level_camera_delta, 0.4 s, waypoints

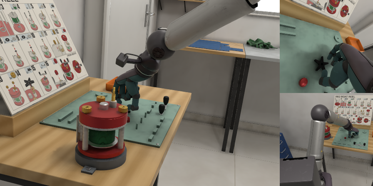R -17 327 895, 0 100 0, -62 0 78, 20, tips 17 23 106, 17 71 107, 6 44 74, -10 41 66, -22 39 59. Base. Camera 339, 3 29 96, 100 -8 0

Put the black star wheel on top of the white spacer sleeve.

R499516499500500500500t499500500i500500500m500500500r500500500l500500500
